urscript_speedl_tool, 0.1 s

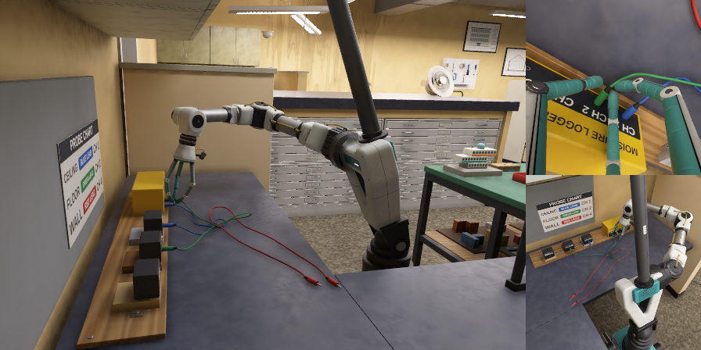R -298 444 1247, -20 97 -13, 30 -6 -95, 15, tips 0 -23 199, 7 5 200, -9 5 200. Base. Camera 1223, 1 26 96, 100 -3 0

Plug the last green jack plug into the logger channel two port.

speedl(in_tool([0.057, 0.009, -0.126, 0.00, 0.00, 0.00]), a=5)
rq_move(235)
set_thumb([0.000, 0.000, 0.000])
set_index([0.000, 0.000, 0.000])
set_middle([0.010, 0.000, 0.000])
set_base([-0.003, -0.001, -0.01])
